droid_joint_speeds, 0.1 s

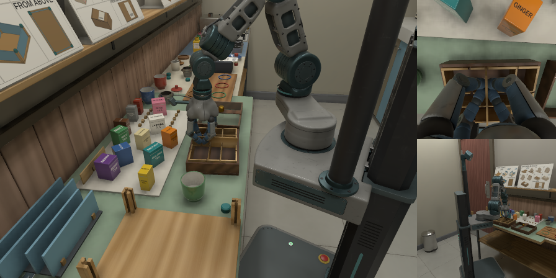R joints 53 -98 16 128 2 35 151, 391 80 77, 4 0 -100, -31 -95 -2, 6, tips 0 -13 156, 12 0 157, 0 12 156, -12 0 156. Torso joints 593. Base. Camera -86 760 600, 47 -70 -54, -84 -54 -2

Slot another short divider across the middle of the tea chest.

[-0.10, 0.10, 0.24, -0.11, 0.00, -0.04, 0.00, 1.00, 0.000, 0.000, 0.000, 0.000, 0.000, 0.000, 0.000, 0.000, 0.000, 0.000, 0.000, 0.000, 0.000, 0.000, 0.000, 0.00]
